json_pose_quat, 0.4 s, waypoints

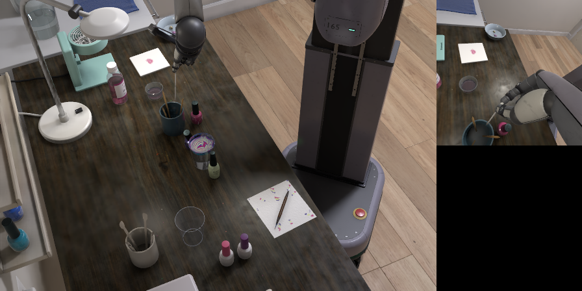R 268 -388 185, 22 -41 -89, -97 1 -24, 0, tips 13 32 104, 14 47 105, 5 37 58, -9 35 51. Camera 1202 167 1120, -59 -28 -76, -38 92 -5
{"arm": {"position": [0.268, -0.388, 0.185], "rotation": [0.062, 0.666, -0.707, 0.231], "gripper": 0.000, "thumb": [0.013, 0.032, 0.104], "index": [0.014, 0.047, 0.105], "middle": [0.005, 0.037, 0.058], "ring": [-0.009, 0.035, 0.051]}}

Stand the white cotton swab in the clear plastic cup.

{"arm": {"position": [0.311, -0.362, 0.197], "rotation": [0.064, 0.697, -0.673, 0.238], "thumb": [0.013, 0.034, 0.103], "index": [0.013, 0.046, 0.104]}}
